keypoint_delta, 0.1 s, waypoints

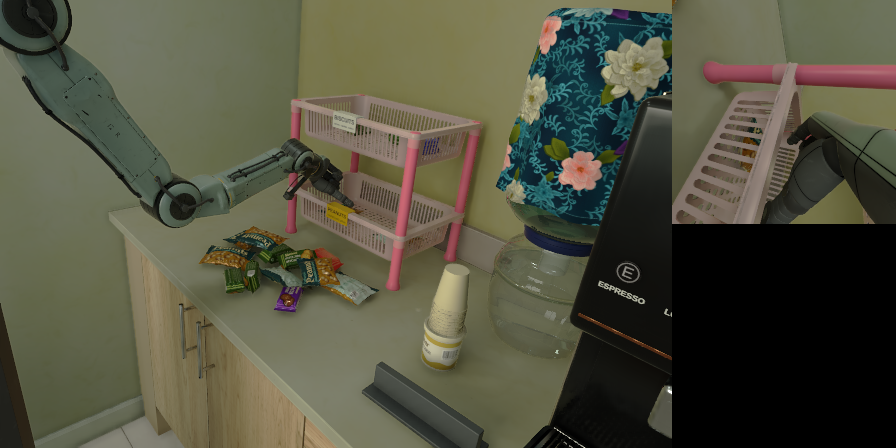R 56 492 1332, 77 60 23, -28 0 96, 83, tips 20 -13 147, 20 125 149, 8 52 89, -13 48 80. Base. Camera 632, 3 40 91, 100 -8 0

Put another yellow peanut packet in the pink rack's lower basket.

R485484479527455503524455512t500500500i500500500m500500500r500500500 B500500499
